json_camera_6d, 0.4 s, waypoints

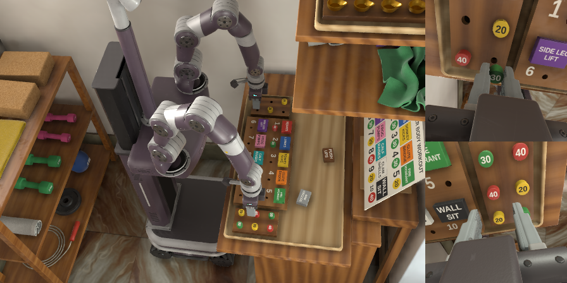R 141 230 1753, 9 57 81, -17 82 -55, 47. L 183 -158 2051, 9 58 81, -17 81 -56, 20. Base. Camera 2443, -10 -58 -81
{"right": {"position": [0.141, 0.230, 1.753], "rotation": [0.981, 0.087, -0.174, -0.170, 0.816, -0.553], "gripper": 0.047}, "left": {"position": [0.183, -0.158, 2.051], "rotation": [0.981, 0.084, -0.173, -0.169, 0.811, -0.561], "gripper": 0.020}, "base": [0.000, 0.000, 0.000]}

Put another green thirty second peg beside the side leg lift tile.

{"right": {"position": [0.141, 0.230, 1.753], "rotation": [0.981, 0.086, -0.175, -0.170, 0.816, -0.553], "gripper": 0.047}, "left": {"position": [0.162, -0.112, 2.010], "rotation": [0.982, 0.087, -0.170, -0.169, 0.810, -0.561], "gripper": 0.000}, "base": [0.000, 0.000, 0.000]}
